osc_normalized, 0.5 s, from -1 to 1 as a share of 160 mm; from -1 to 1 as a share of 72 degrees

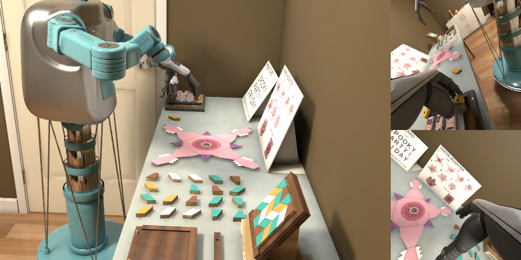R 419 -182 257, 0 0 -100, 100 0 0, 96, tips 15 -12 123, 21 106 124, 4 106 125. L 335 393 55, 0 1 -100, -36 93 1, 17, tips 16 -30 124, 24 -61 125, 6 -63 125. Base. Camera 534 -1653 733, -3 92 -38, 100 5 3

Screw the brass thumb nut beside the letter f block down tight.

[0.000, 0.000, 0.000, 0.000, 0.000, 0.000, -1.00, 0.000, 0.000, 0.000, 0.000, 0.000, 0.000, 0.000, 0.000, 0.000, 0.005, 0.004, 0.006, -0.001, -0.005, -0.619, 0.96, 0.000, 0.000, 0.000, 0.000, 0.000, 0.000, 0.000, 0.000, 0.000, 0.000, 0.000, 0.000]
